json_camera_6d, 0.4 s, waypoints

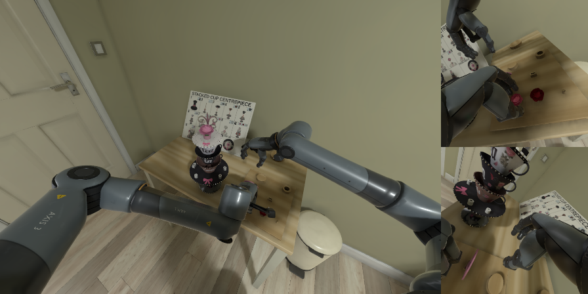R 133 55 629, -10 72 69, -74 -52 44, 54, tips 16 11 124, 27 82 125, 6 82 124, -13 40 67. L 119 218 564, 18 77 61, -29 64 -71, 37, tips 16 -20 123, 26 -73 124, 6 -74 125, -13 -40 67. Base. Head -6 39. Camera 1302, 0 -78 -62
{"right": {"position": [0.133, 0.055, 0.629], "rotation": [-0.668, 0.464, -0.581, -0.737, -0.517, 0.435], "gripper": 0.054, "thumb": [0.016, 0.011, 0.124], "index": [0.027, 0.082, 0.125], "middle": [0.006, 0.082, 0.124], "ring": [-0.013, 0.040, 0.067]}, "left": {"position": [0.119, 0.218, 0.564], "rotation": [0.940, 0.051, -0.338, -0.291, 0.637, -0.714], "gripper": 0.037, "thumb": [0.016, -0.020, 0.123], "index": [0.026, -0.073, 0.124], "middle": [0.006, -0.074, 0.125], "ring": [-0.013, -0.040, 0.067]}, "base": [0.000, 0.000, 0.000], "head": [-0.112, 0.673]}

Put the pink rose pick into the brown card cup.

{"right": {"position": [0.133, 0.055, 0.628], "rotation": [-0.668, 0.464, -0.581, -0.737, -0.517, 0.435], "gripper": 0.054, "thumb": [0.016, 0.011, 0.124], "index": [0.027, 0.082, 0.125], "middle": [0.006, 0.083, 0.124], "ring": [-0.013, 0.040, 0.066]}, "left": {"position": [0.119, 0.218, 0.564], "rotation": [0.940, 0.051, -0.338, -0.291, 0.638, -0.713], "gripper": 0.027, "thumb": [0.016, -0.025, 0.123], "index": [0.026, -0.070, 0.124], "middle": [0.006, -0.067, 0.125], "ring": [-0.013, -0.040, 0.067]}, "base": [0.000, 0.000, 0.000], "head": [-0.112, 0.673]}
